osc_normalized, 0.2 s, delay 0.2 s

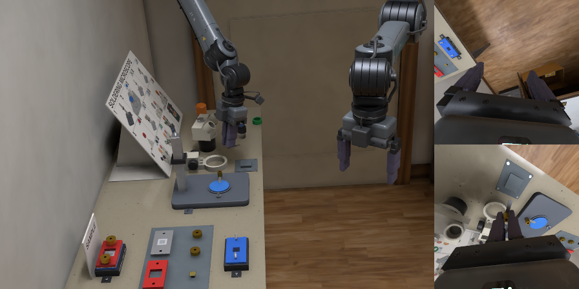R 212 -215 89, 20 -8 -98, 33 94 0, 12. L 479 360 313, 0 0 -100, 0 100 0, 94. Base. Camera 1498 827 1027, -66 -56 -49, -60 79 -10

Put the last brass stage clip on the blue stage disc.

[0.211, 0.101, -0.015, -0.001, -0.002, 0.418, 1.00, 0.000, 0.000, 0.000, 0.000, 0.000, 0.000, -1.00, 0.000, 0.000, 0.000]
